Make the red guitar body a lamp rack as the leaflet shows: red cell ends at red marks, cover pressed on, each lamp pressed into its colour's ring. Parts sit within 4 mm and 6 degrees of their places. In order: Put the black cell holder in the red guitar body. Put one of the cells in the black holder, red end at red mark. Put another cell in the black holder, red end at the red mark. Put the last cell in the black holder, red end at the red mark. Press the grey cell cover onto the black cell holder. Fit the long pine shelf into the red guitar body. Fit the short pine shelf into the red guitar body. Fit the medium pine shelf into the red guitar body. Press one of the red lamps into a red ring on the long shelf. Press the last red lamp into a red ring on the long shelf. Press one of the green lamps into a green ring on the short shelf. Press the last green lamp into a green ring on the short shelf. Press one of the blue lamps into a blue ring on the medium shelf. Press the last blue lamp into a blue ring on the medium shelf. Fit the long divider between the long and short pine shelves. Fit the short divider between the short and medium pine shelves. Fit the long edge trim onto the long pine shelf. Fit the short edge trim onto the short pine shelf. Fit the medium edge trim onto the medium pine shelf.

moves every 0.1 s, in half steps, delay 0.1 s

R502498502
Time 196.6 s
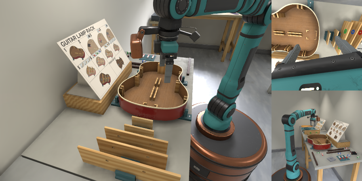C537 R528571377500600500501500400110

E505509
E516529
E528549
E531555
E523541
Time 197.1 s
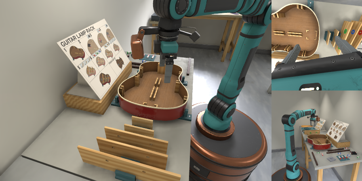C537 R528571377500600500501500400110

hold
hold
hold
hold
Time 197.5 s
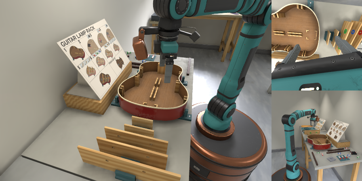C537 R528571377500600500501500400110

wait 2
R496500528500502502472
R487506560500506504500
R475512604500510506500
R466516636500512506500
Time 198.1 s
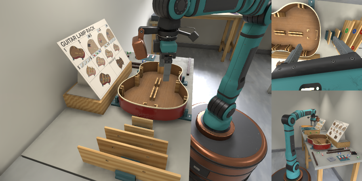C537 R527572381500600500500500400087

R459518659500514506500
R456520670500514508500
R457520673503516510500
R457520674503516510500
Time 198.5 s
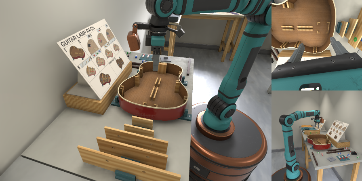C537 R520575405496600500492499400082

R457522673503516508500
R455522675503516508500
R455522674503516508500
R457522674504516510500
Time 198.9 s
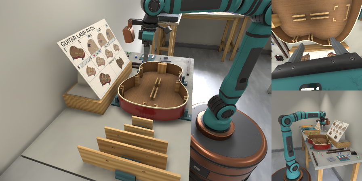C537 R513579433492600500483499401082

R457522674504516509500
R456522673506516509500
R456522673506516509500
R456522674506516509500
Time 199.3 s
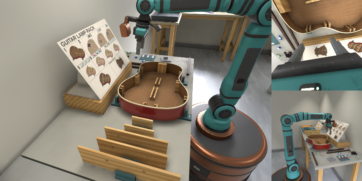C537 R505583462487599502474499403082

R455522674505514509500
R455520674505516509500
R456522674504516507500
R455522674505516507500
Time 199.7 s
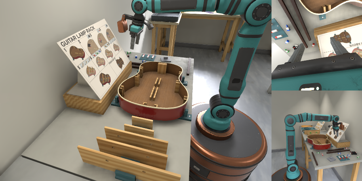C537 R498587491483598505466499406082

R456524672505516507500
R456526668506516508500
R455542658505514506500
R455558643505512506500
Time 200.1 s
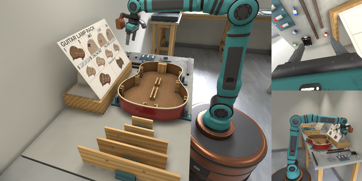C537 R490591520480598508457499410082

R455584619504510504500
R458602592505508504500
R463614561
R467618539
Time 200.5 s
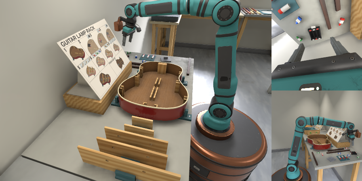C537 R483603542478597511451499413082

R473608522
R478588515
R488554507
R495524503
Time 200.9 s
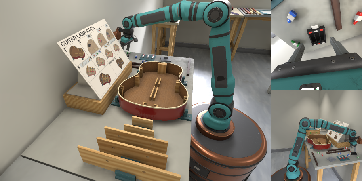C537 R477622547478597512450500413082

hold
hold
hold
hold
hold
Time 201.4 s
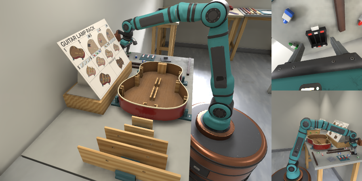C537 R476626548477597513450500413082

R502494496
hold
R504494495
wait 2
R502496499
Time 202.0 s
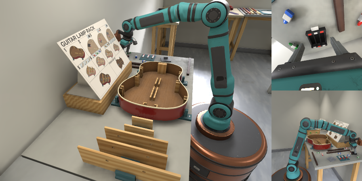C537 R477625548477597513450500413082

hold
R499506498
R497522495
R495536496500502500500
R493538499
R494528501
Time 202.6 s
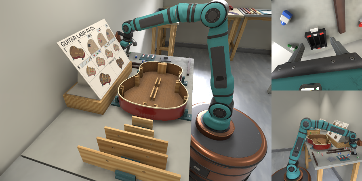C537 R476629547478597512450500413082

R497514499
hold
hold
R502496499502500499470
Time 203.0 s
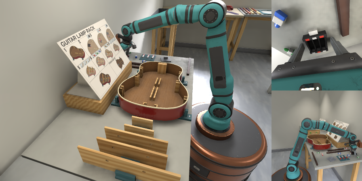C537 R475633548478597513450500414082

hold
R502498499
hold
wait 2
R508474493
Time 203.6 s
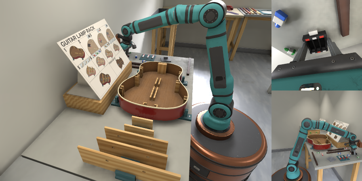C537 R475633548478597513450500414061

R519452484
R539434459
R561434430
R579438401
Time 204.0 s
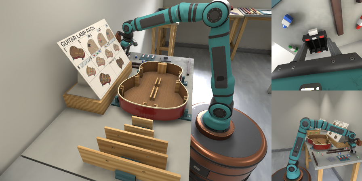C537 R479626544478597513450500414061

R592436384
R600434374
R601434372498498501500
R595438366498492501500
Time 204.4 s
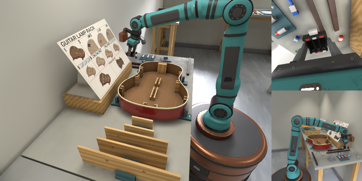C537 R494615525478596514450501414061

R585446356497482499500
R565460343499466498500
R547474332499450498500
R528486325499436498500
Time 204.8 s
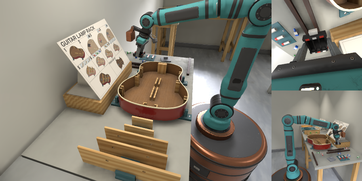C537 R507607501476596511460501408061

R517492322497428499500
R512496320498422501500
R510498320498420500500
R510498319496420500500
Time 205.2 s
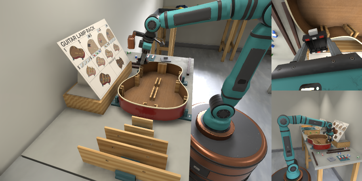C537 R510606472474597501500501400061

R512498318496420500500
R513498317496420499500
R513498318498420499500
R512498320498420499500
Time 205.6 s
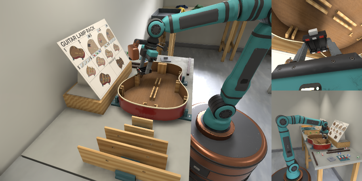C537 R512606442477597490545501411061

R512498320497420498500
R514498321496420499500
R514500324496422499500
R513514342497430500500
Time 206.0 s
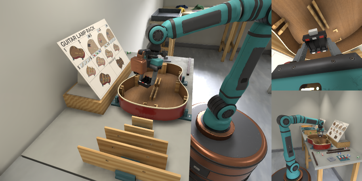C537 R514606412484597480580501440061

R511536368497442499500
R508566412497460499500
R504590453
R502590482
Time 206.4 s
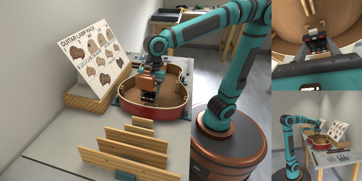C537 R516613391492597476595500468061

R501574496
R500542500
hold
hold
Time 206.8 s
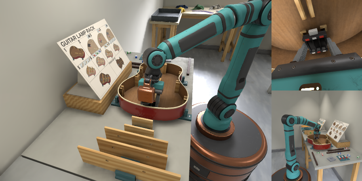C537 R516625390492597475595500470061

R503498501
hold
hold
hold
R501498502
R501498504
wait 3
